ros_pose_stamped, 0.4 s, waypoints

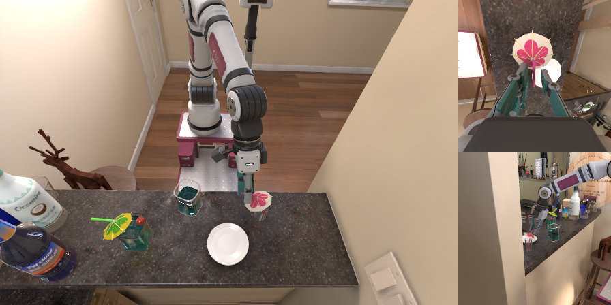R 740 156 130, 31 7 -95, 95 6 31, 24. Camera 1053 86 634, -67 3 -74, 1 100 4
pose: {position: {x: 0.7400, y: 0.1561, z: 0.1299}, orientation: {x: 0.673, y: 0.722, z: 0.133, w: 0.088}}
gripper: {position: 0.0237}

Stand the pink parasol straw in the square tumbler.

pose: {position: {x: 0.7394, y: 0.1565, z: 0.1303}, orientation: {x: 0.673, y: 0.722, z: 0.134, w: 0.089}}
gripper: {position: 0.0000}
